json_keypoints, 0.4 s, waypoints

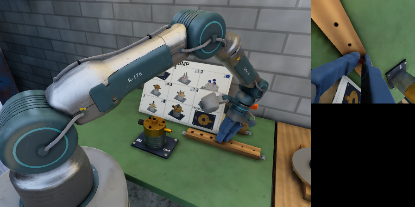R 545 -301 35, -27 30 -91, -62 67 40, 10. Base. Camera -146 -342 601, 77 37 -52, 43 -90 -2
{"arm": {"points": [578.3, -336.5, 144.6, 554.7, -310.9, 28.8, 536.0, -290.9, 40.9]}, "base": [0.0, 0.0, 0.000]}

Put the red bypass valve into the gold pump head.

{"arm": {"points": [578.4, -337.1, 148.4, 554.1, -310.0, 33.2, 536.6, -291.7, 44.5]}, "base": [0.0, 0.9, 0.000]}
